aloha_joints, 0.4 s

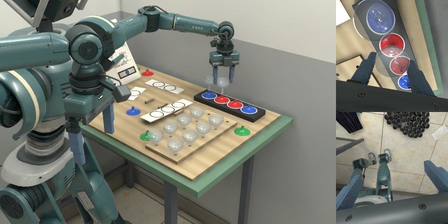R joints -10 126 36 122 -49 88 -134, 319 -267 357, 0 0 -100, 0 -100 0, 110. L joints 97 86 -106 72 -86 81 -73, 371 633 125, 0 0 -100, 84 54 0, 55. Torso joints 444. Base. Camera 719 -872 807, -32 82 -48, 93 36 -1
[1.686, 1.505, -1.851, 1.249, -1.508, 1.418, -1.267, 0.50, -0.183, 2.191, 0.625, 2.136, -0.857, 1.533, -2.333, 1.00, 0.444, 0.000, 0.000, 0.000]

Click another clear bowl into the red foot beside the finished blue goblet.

[1.670, 1.501, -1.859, 1.246, -1.499, 1.395, -1.266, 0.40, -0.183, 2.192, 0.625, 2.136, -0.856, 1.533, -2.333, 1.00, 0.444, 0.000, 0.000, 0.000]
